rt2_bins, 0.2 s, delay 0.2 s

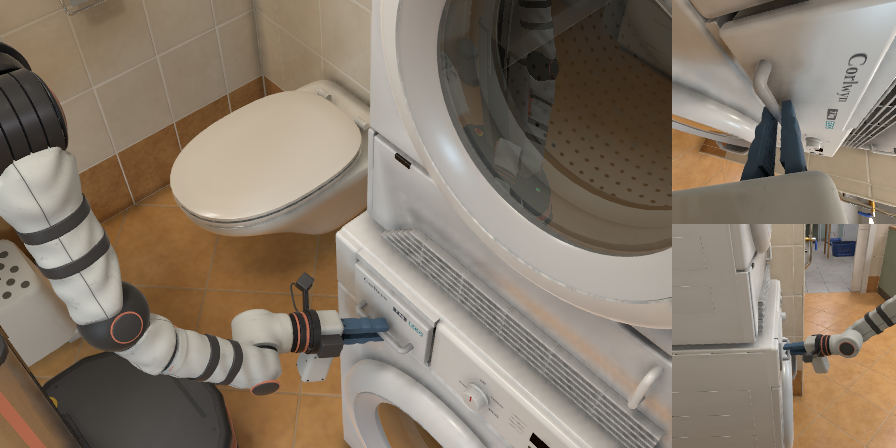R 414 -381 746, 86 -41 -31, 35 0 94, 10. Camera -31 -830 1776, 40 49 -77, 76 -65 -2

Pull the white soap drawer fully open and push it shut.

0 129 128 128 128 128 128 255
